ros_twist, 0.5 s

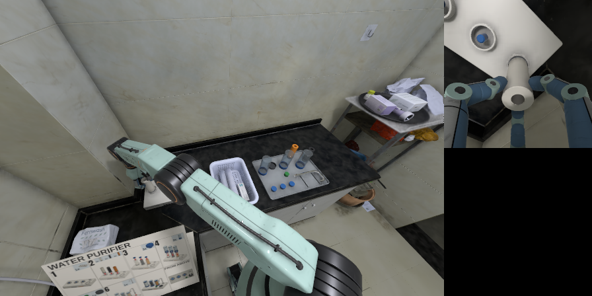R 530 464 145, 2 2 -100, -17 99 1, 31, tips 0 -24 146, 21 12 146, -20 11 146. Base. Head -16 48. Camera 46 188 827, 65 -18 -74, -27 -96 0

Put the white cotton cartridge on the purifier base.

twist: {linear: {x: 0.000, y: 0.000, z: 0.003}, angular: {x: 0.00, y: 0.00, z: 0.00}}
gripper: {position: 0.054}
thumb: {thumb_x: 0.000, thumb_y: -0.047, thumb_z: 0.012}
index: {index_x: 0.051, index_y: 0.029, index_z: 0.017}
middle: {middle_x: -0.054, middle_y: 0.031, middle_z: 0.018}
cmd_vel: {linear: {x: 0.000, y: 0.000}, angular: {z: 0.000}}
head: {pan: 0.00, tilt: 0.00}
